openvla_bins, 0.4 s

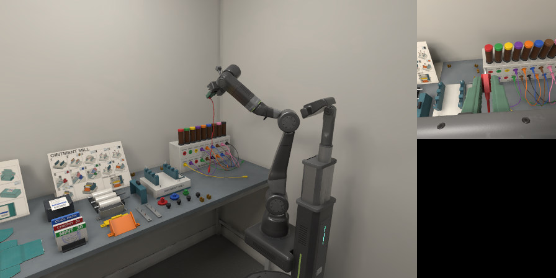R 5 -248 1475, -50 37 78, 79 -17 59, 12. Base. Camera 732, -1 -96 -27

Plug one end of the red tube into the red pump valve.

128 128 128 128 128 128 0 128 128 128
